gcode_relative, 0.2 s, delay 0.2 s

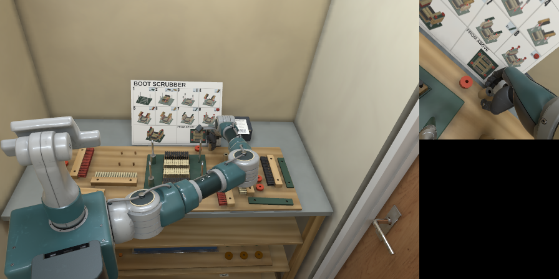R 563 -572 46, 0 0 -100, 99 -12 0, 34, tips 15 23 124, 24 71 125, 6 72 126, -10 40 66, -21 39 60. Base. Camera -437 -106 996, 70 -32 -64, -36 -93 7

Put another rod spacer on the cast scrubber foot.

G91 G1 X0.0 Y0.0 Z0.0 A0.0 B0.0 C0.0 S27.5
M100 (thumb) -0.5 4.3 0.4
M100 (index) -0.1 -5.4 -0.1
M100 (middle) 0.0 -6.0 0.0
